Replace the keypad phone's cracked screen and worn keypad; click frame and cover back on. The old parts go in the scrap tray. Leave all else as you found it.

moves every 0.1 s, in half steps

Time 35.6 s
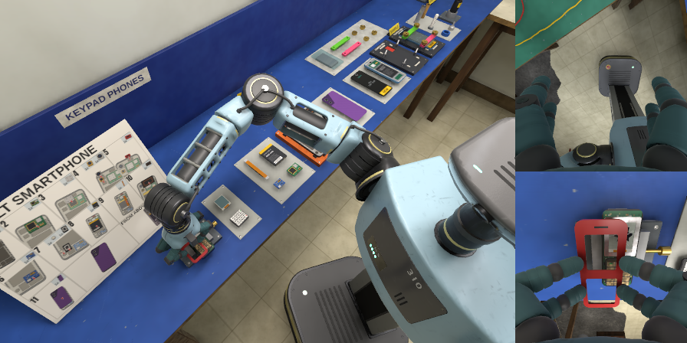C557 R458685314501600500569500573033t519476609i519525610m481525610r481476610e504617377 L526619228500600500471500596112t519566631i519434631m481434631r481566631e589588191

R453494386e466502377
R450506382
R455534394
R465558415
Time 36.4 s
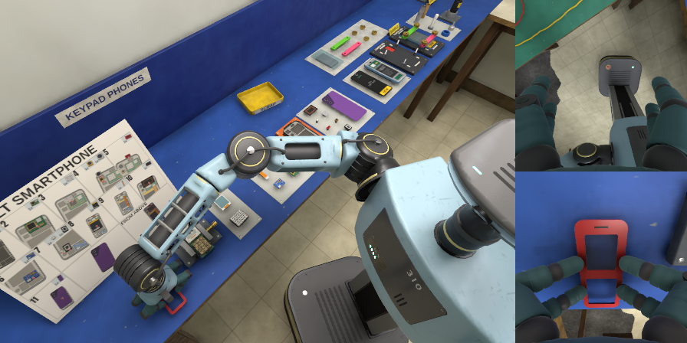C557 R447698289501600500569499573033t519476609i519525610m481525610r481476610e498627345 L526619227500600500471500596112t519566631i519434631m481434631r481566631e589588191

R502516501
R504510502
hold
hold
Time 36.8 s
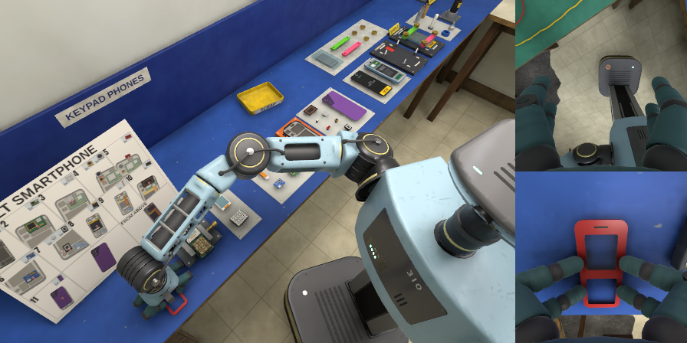C557 R447700289500600500569500573033t519476609i519525610m481525610r481476610e497628345 L526619227500600500471500596112t519566631i519434631m481434631r481566631e589588191

hold
hold
hold
R501500503
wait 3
R501498503t500511494i500483490m500483490r500517490
Rt500500499i500501500m500500501r500500501
R501496503t500499501i500501501m500501501r500499501
R502494501t500498502i500502502m500502502r500498502
R502490501t500498502
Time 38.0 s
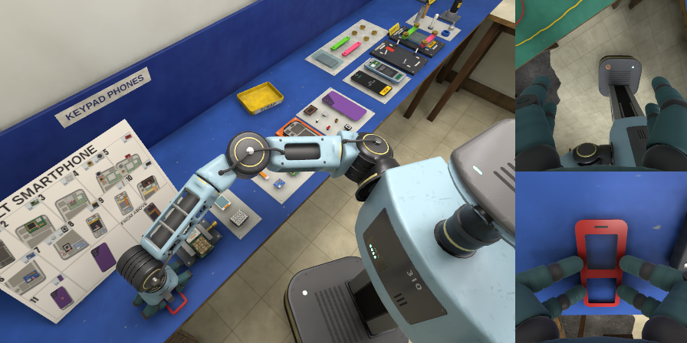C557 R447700290500600500569500573035t519475610i519526610m481526611r481475610e497627345 L526619227500600500471500596112t519566631i519434631m481434631r481566631e589588191

R502482501i500501501r500498501
R504468502m500501500
R504454506
R507438522
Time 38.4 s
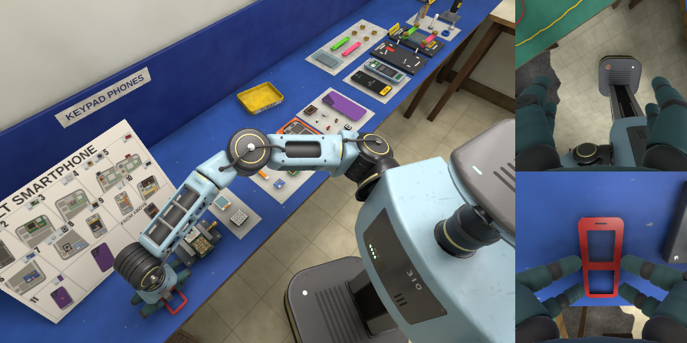C557 R447695290500600500569500573037t519474611i519527611m481527612r481473611e498625346 L526619227500600500471500596112t519566631i519434631m481434631r481566631e589588191

R512430542
R522442572
R528464595
R532484609
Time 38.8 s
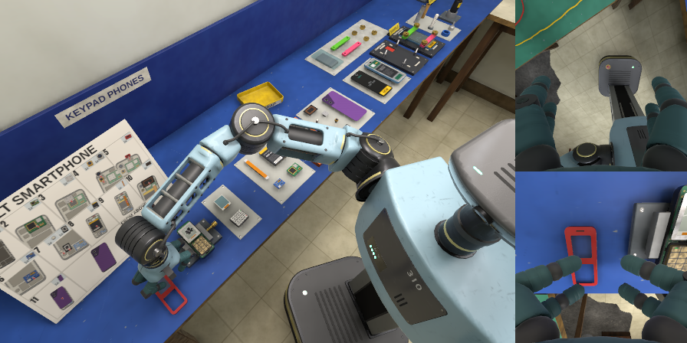C557 R450685301499600500569501573037t519474611i519527611m481527611r481473611e499618359 L526619227500600500471500596112t519566631i519434631m481434631r481566631e589588191

R533494611e527484601
R530500608
R530504599
R523508577
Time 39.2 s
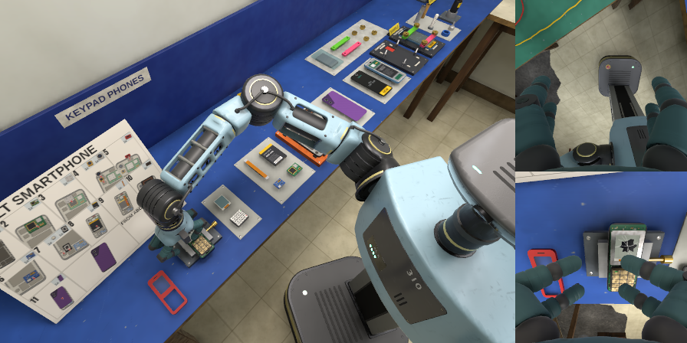C557 R455684320499600499569501573037t519474611i519527611m481527611r481473611e505616378 L526619227500600500471500596112t519566631i519434631m481434631r481566631e589588191

R516512556
R510510530
hold
hold
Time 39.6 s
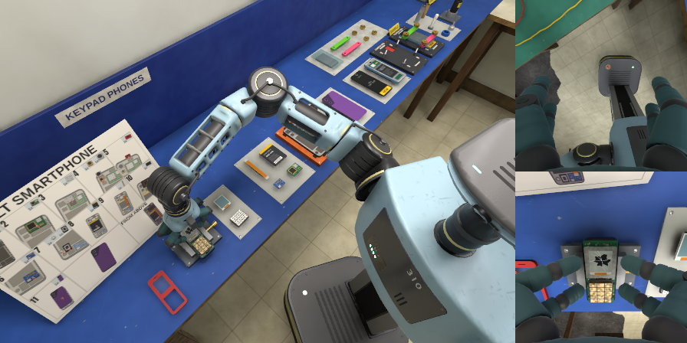C557 R457686327500600499569500573037t519474611i519527611m481527611r481473611e508617384 L526619227500600500471500596112t519566631i519434631m481434631r481566631e589588191

hold
hold
hold
R502506501t500501498i500498498m500498498r500502498
R500514500t500505498i500492497m500492497r500508497
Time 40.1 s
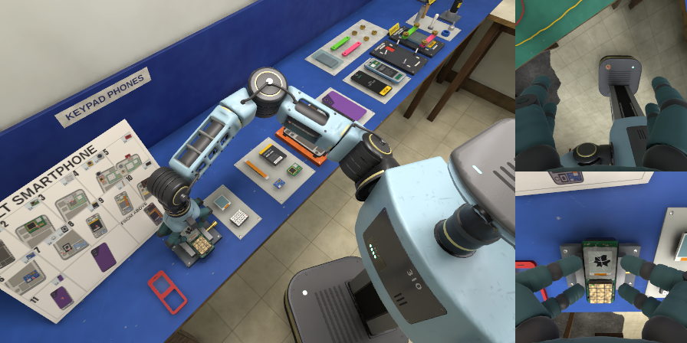C557 R457687327500600500569500573036t519474610i519526611m481526611r481474611e507618383 L526619227500600500471500596112t519566631i519434631m481434631r481566631e589588191

R500520500t500501498i500498498m500498498r500501498
R501520498t500507497i500490495m500490495r500510495
R503520499t500498500i500503500m500502500r500497500
R504516500t500498501i500503501
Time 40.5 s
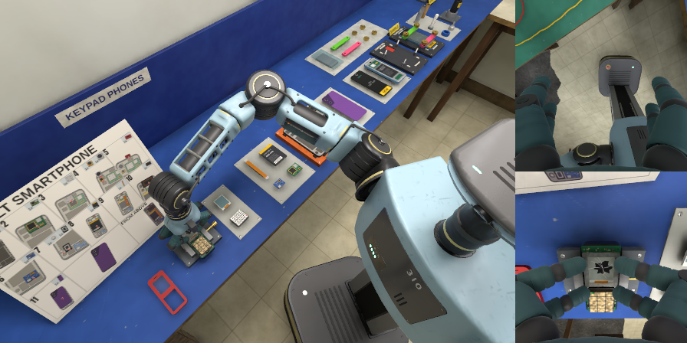C557 R457691327500600500569500573027t519478608i519521608m481521608r481479608e507619383 L526619227500600500471500596112t519566631i519434631m481434631r481566631e589588191

R502514501r500495502
R502510501m500503501
R502506501
hold
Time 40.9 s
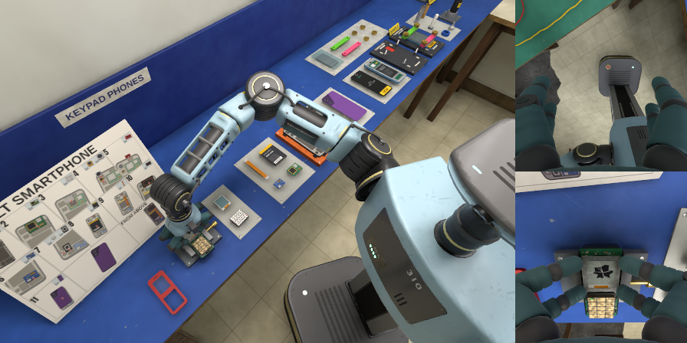C557 R457693327500600500569500573034t519475610i519525610m481525609r481475609e507620383 L526619227500600500471500596112t519566631i519434631m481434631r481566631e589588191

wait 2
Rt500504498i500494497m500494497r500506497
Rt500513492i500482488m500482488r500518488
Rt500519485i500473477m500474477r500527477
Rt500518485i500475477m500474477r500526476
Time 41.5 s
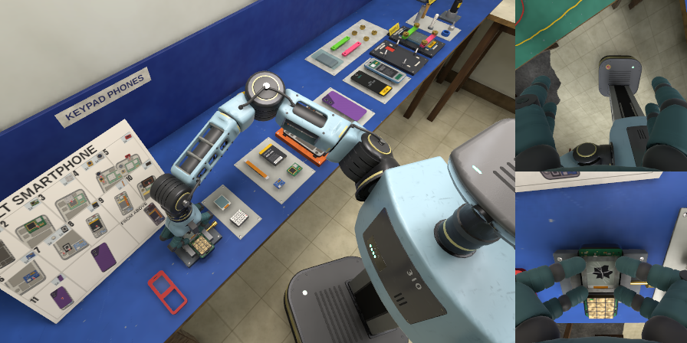C557 R457693327501600500569500573027t519478608i519521608m481522608r481478608e507620383 L526619227500600500471500596112t519566631i519434631m481434631r481566631e589588191

Rt500517487i500476480m500475480r500525479
R502492501t500516489i500478482m500477482r500524481
R502488501t500515489i500479483m500478483r500523482
R502484501t500514490i500480484m500479484r500522484
R503488499t500513492i500481486m500481486r500519486
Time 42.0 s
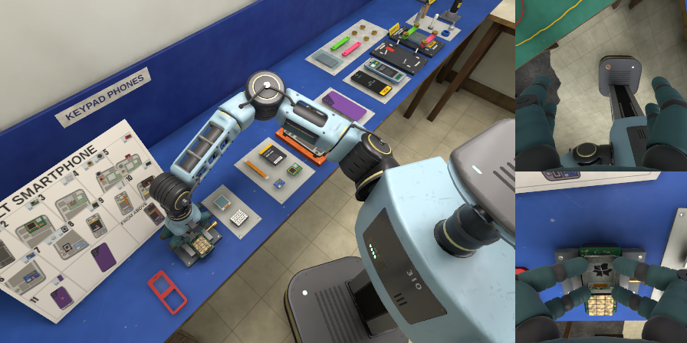C557 R457692327501600500569500573022t519480607i519519607m481519607r481481607e507619383 L526619227500600500471500596112t519566631i519434631m481434631r481566631e589588191

R501488498t500509495i500488493m500493497r500510495
R501488498t500492503i500514508m500517510r500484509
R502488501m500517510r500481511
R502492501m500514508r500478510
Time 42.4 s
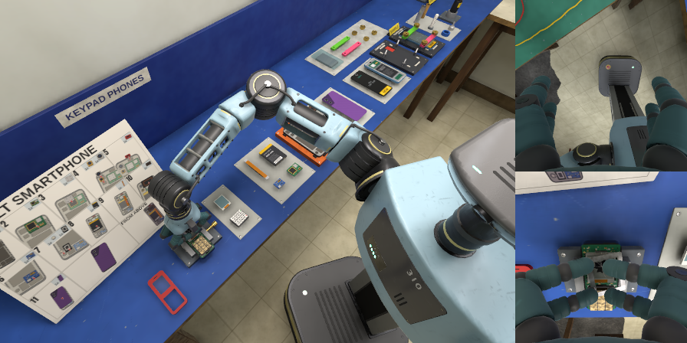C557 R457689327500600500569500573014t519483608i519513605m481515607r481485607e507619383 L526619227500600500471500596112t519566631i519434631m481434631r481566631e589588191

Rr500483506
Rm500501500r500495501
Ri500501501r500504498
Rr500507498
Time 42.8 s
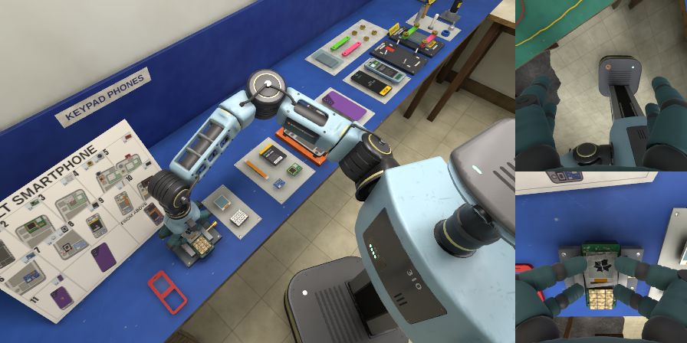C557 R457689327500600500569500573024t519479609i519520608m481521609r481473611e507619383 L526619227500600500471500596112t519566631i519434631m481434631r481566631e589588191

Rr500506498
hold
Rt500499500i500502500m500502500r500500499
R503498499500498500500t500495501i500505501m500505501r500496500
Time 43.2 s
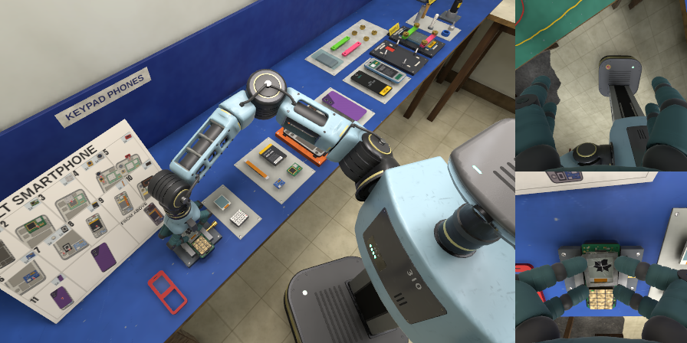C557 R457689327500600500569500573026t519479609i519521609m481521609r481478609e507619383 L526619227500600500471500596112t519566631i519434631m481434631r481566631e589588191

R505498498500496500500
R505500498500494500500
R505502498500492500500
R504504497
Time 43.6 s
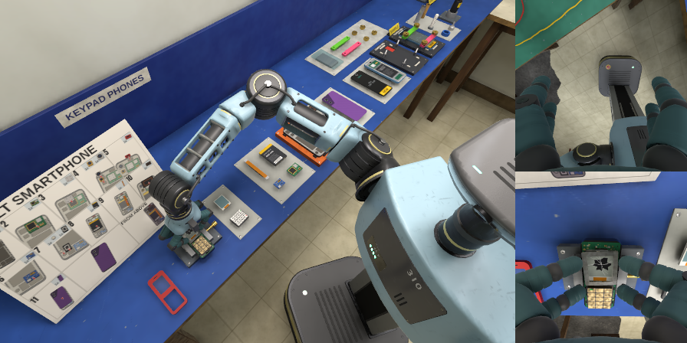C557 R458689327500600500566500575034t519475610i519525610m481525610r481475610e507619383 L526619227500600500471500596112t519566631i519434631m481434631r481566631e589588191

R504506497
R503508499
R502510501
R502510501
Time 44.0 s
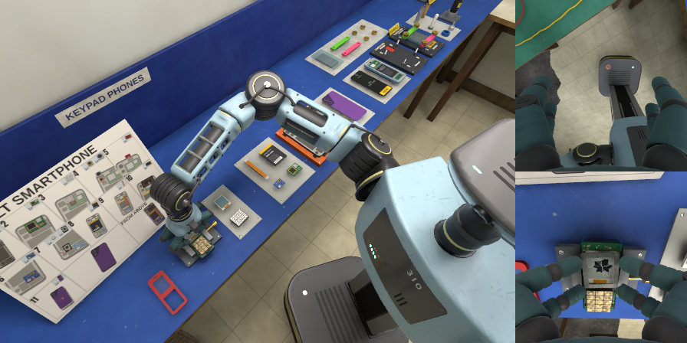C557 R458691326501600500565500576034t519475610i519525610m481525610r481475610e507619383 L526619227500600500471500596112t519566631i519434631m481434631r481566631e589588191

R502510501
R502508501
hold
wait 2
Ri500496499m500496499
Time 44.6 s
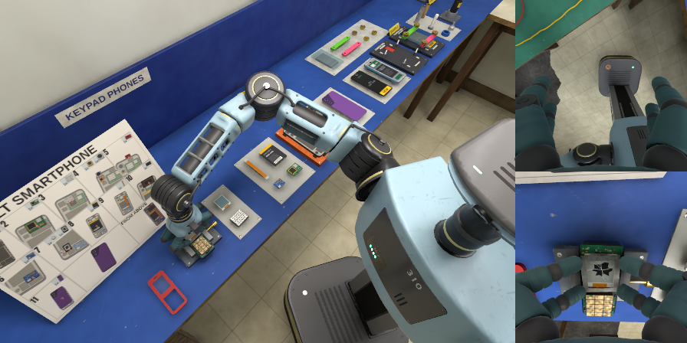C557 R458692326500600500565500576034t519475610i519525610m481525610r481475610e507620383 L526619227500600500471500596112t519566631i519434631m481434631r481566631e589588191

hold
hold
Rt500504498i500497498m500497498r500506498
R501498498
R501496498t500504498i500497498m500497498r500506497
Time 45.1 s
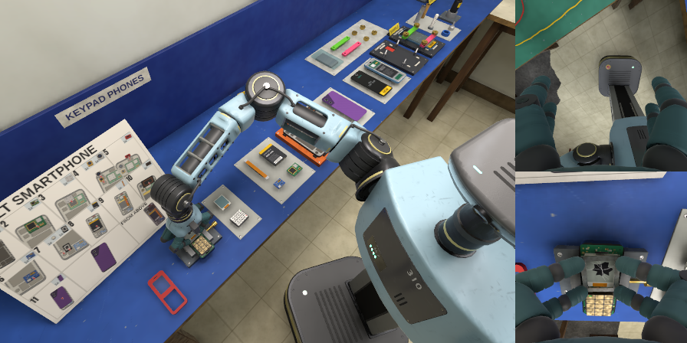C557 R458692326501600500565500576028t519477608i519522608m481522609r481478609e507620383 L526619227500600500471500596112t519566631i519434631m481434631r481566631e589588191

R503488499t500504499i500495498m500496498r500505498
R502480501r500506498
R506472510t500504498i500494497m500494497r500506497
R510466521t500505498i500493497m500493497r500507497
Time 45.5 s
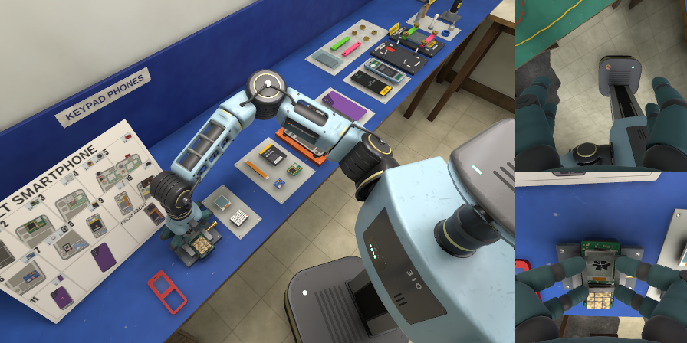C557 R458689327500600500565500576027t519478609i519521609m481522609r481478609e507619384 L526619227500600500471500596112t519566631i519434631m481434631r481566631e589588191

R521466547i500492496m500492496r500508496
R531474575t500506497i500491496r500509496
R538484601502502501500i500490495m500491495r500509495
R537494611500504500500t500507497m500490495r500510495
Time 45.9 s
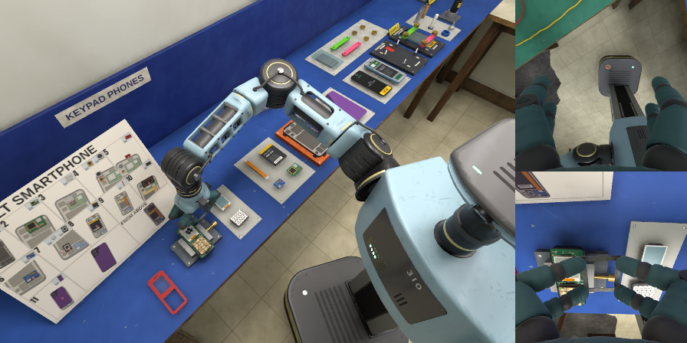C557 R463684341499600500566501575027t519478609i519521609m481522609r481479609e514620394 L526619227500600500471500596112t519566631i519434631m481434631r481566631e589588191

R527498617t500507496i500489494m500489494r500511494
R515500620501504498500t500508496i500488494
R501504622i500487493m500488493r500512493
R490510621503504499500t500508495i500487492
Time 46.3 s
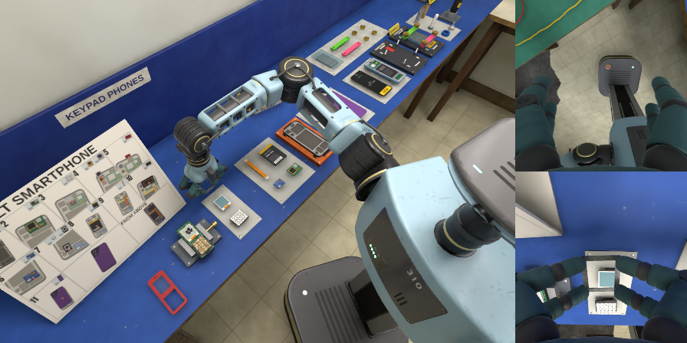C557 R466684360500600499567501574027t519478609i519522609m481522609r481479609e526627407 L526619227500600500471500596112t519566631i519434631m481434631r481566631e589588191

R486530605m500487492
R489558582m500488493
R494574551503502499500i500487493
R496568525
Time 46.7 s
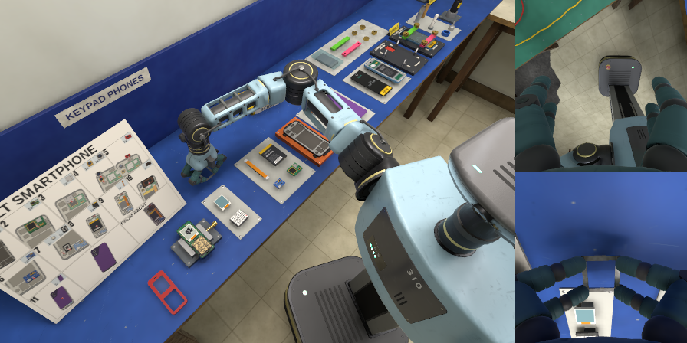C557 R463695376500600500568500573027t519478609i519521609m481522609r481479609e531632411 L526619228500600500471500596112t519566631i519434631m481434631r481566631e589588191

R501550507
R502530501t500508496i500488493
R503516499
R503508499
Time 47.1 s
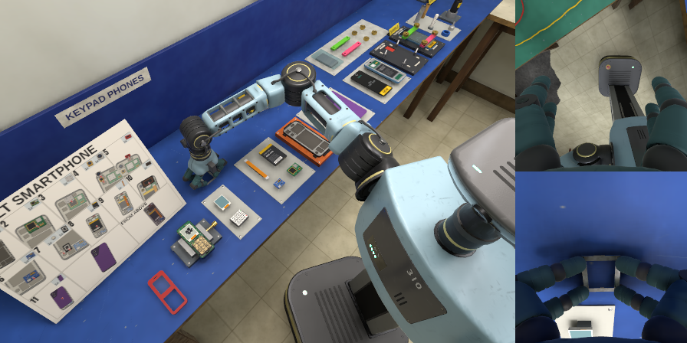C557 R463701377500600500569500573027t519478609i519522609m481522609r481479609e530633411 L526619227500600500471500596112t519566631i519434631m481434631r481566631e589588191

R503506499
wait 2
Rt500507496m500489494r500511494
Ri500489494m500490494r500510494
hold
Rt500505497i500491495m500492495r500509495
Rt500501499i500496498m500497498r500503498
Rt500497501i500503501m500503501r500497501
Rt500495502i500505502m500504502r500495502
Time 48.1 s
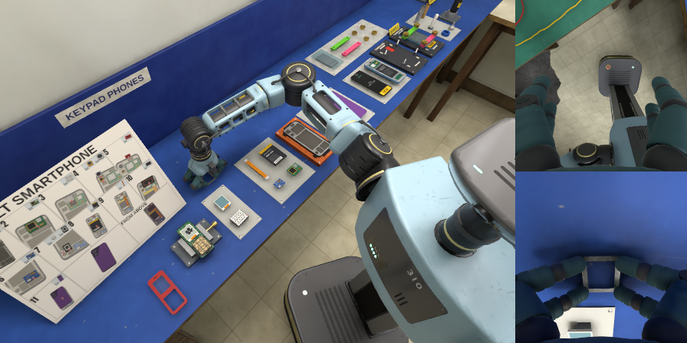C557 R463701377500600500569500573027t519478608i519521609m481522609r481479608e530633410 L526619227500600500471500596112t519566631i519434631m481434631r481566631e589588191

Rt500495502m500505502r500495502
Rt500494502i500506502m500506502r500494502
Rt500498501i500505502m500505502r500496502
Ri500503501r500497501
hold
Ri500502500
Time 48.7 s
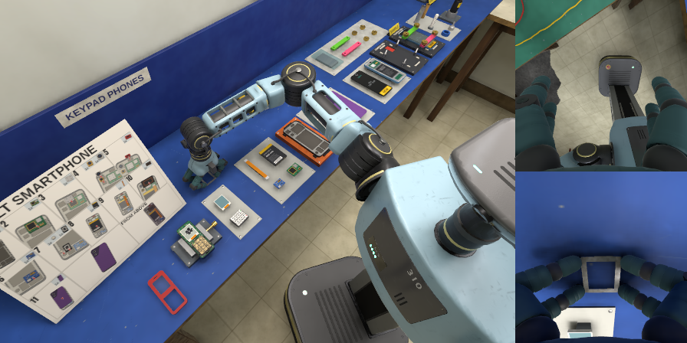C557 R463701377500600500568500573037t519474611i519527611m481527611r481474611e530633410 L526619227500600500471500596112t519566631i519434631m481434631r481566631e589588191

Rt500500499m500502500
Rt500502499i500497499m500497499r500503499
R501498498t500503499i500495498m500495498r500505498
R503494499t500503499i500494498m500494498
R503490499m500495498r500504498
R502486501
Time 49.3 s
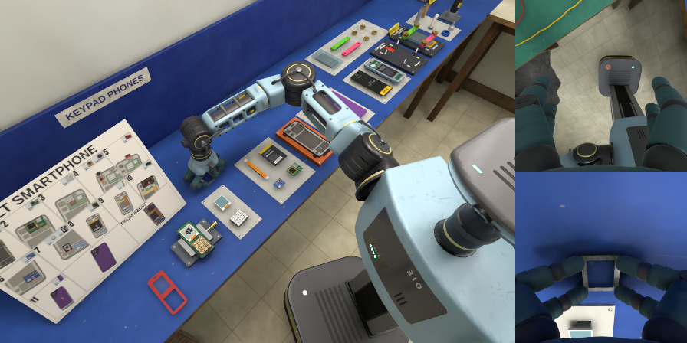C557 R463701376500600500569500573029t519477609i519522609m481522609r481477609e531633411 L526619227500600500471500596112t519566631i519434631m481434631r481566631e589588191

R500474500t500497501i500504501m500504501r500496501
R503458499t500497501i500505501m500505501
R505440487
R508424466m500502501
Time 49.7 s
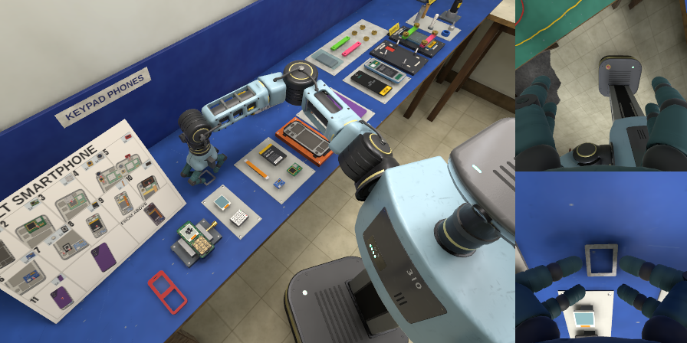C557 R463693375500600500569500573035t519474610i519526610m481526610r481474610e531632411 L526619228500600500471500596112t519566631i519434631m481434631r481566631e589588191

R512430437i500501500
R517452410
R516478389
R509492381
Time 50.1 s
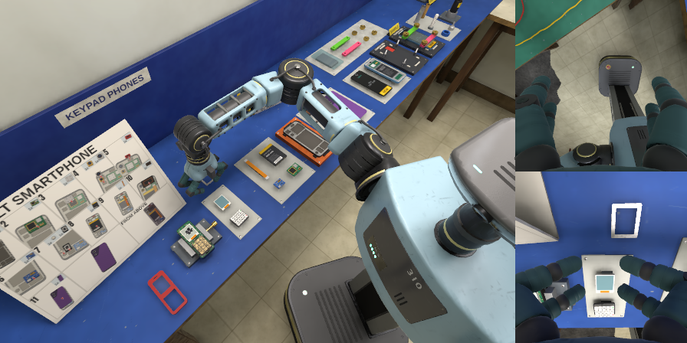C557 R465685362500600501568500573035t519474610i519526610m481526610r481474610e526629408 L526619227500600500471500596112t519566631i519434631m481434631r481566631e589588191

R497498379
R484498382
R473500385
R465502392
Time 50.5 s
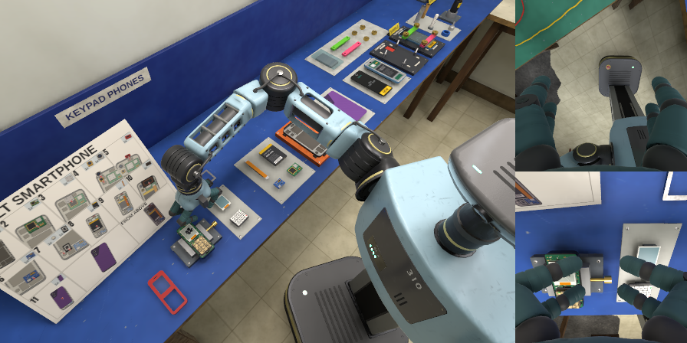C557 R462684338501600501568499573035t519474610i519526610m481526610r481474610e515624396 L526619227500600500471500596112t519566631i519434631m481434631r481566631e589588191

R467508411e449484424
R475512435
R485512463
hold
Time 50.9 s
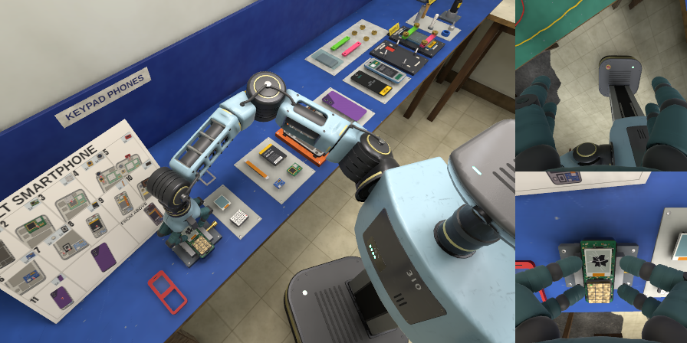C557 R458686327501600501569499573035t519474610i519526610m481526610r481474610e507622385 L526619227500600500471500596112t519566631i519434631m481434631r481566631e589588191

R498502495
hold
hold
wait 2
R502506501i500499500r500501500
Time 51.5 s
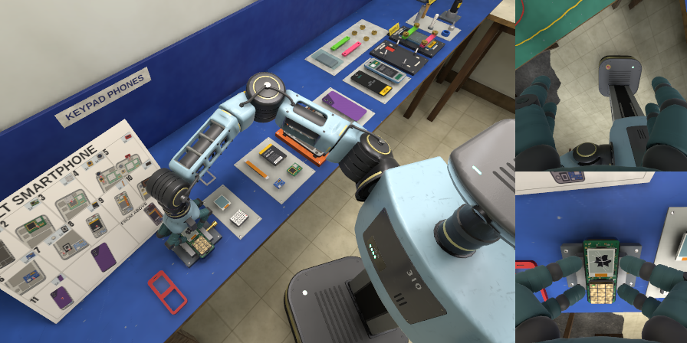C557 R457687327500600500569500573035t519474610i519526610m481526610r481474610e507622384 L526619227500600500471500596112t519566631i519434631m481434631r481566631e589588191

R502514501499502502500t500505498i500492497m500492497r500508497
R502520501t500502499i500498499m500497499r500502499
R502520501t500507496i500490495m500490495r500510495
R502518501t500499500i500502500m500501500r500498500
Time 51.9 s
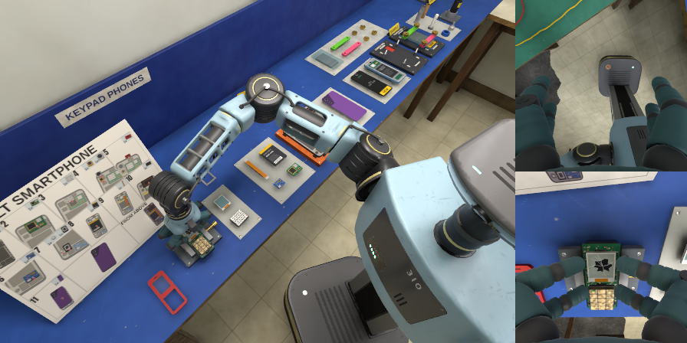C557 R457690327500600500569500572028t519478609i519521608m481521609r481479608e507623384 L526619227500600500471500596112t519566631i519434631m481434631r481566631e589588191

R502516501r500498501
R502512501
R502510501t500499501m500503501
R503506499
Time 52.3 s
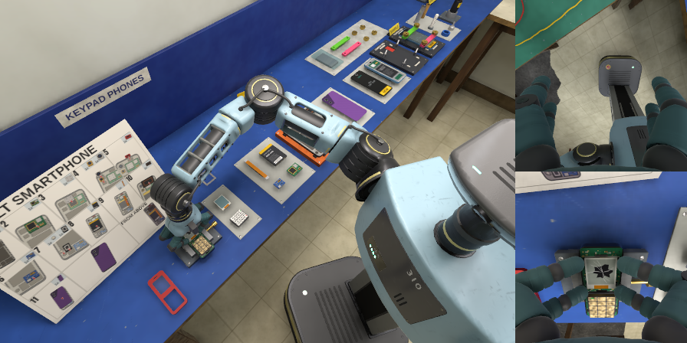C557 R457693327500600500569500572031t519476609i519523608m481523609r481477609e506624384 L526619227500600500471500596112t519566631i519434631m481434631r481566631e589588191

Rr500499500
hold
R502500501
hold
Rt500505500i500496501m500495500r500505500
hold
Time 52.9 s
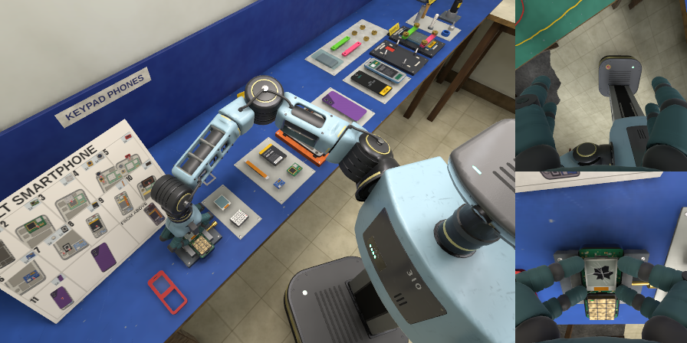C557 R457693327500600500569500572030t519477609i519523609m481523609r481477609e506624384 L526619227500600500471500596112t519566631i519434631m481434631r481566631e589588191

Rt500505500i500495500m500495500r500505500
Rt500503498i500496498m500496498r500504498
Rm500495497
R502498501t500504498i500496498m500494497r500504498
